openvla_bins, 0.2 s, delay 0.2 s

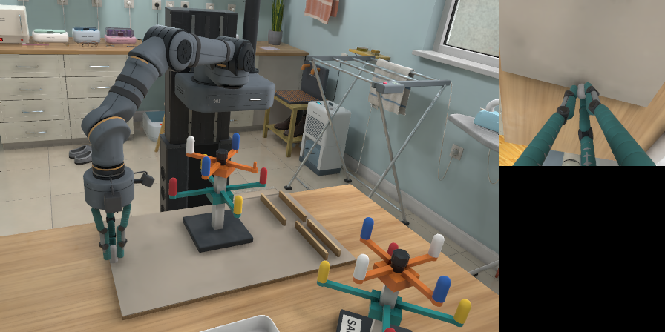R -311 194 951, -9 90 42, 99 13 -7, 17. Base. Camera 1467, 9 -90 -43

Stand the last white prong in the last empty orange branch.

134 108 118 128 129 128 19 128 128 128
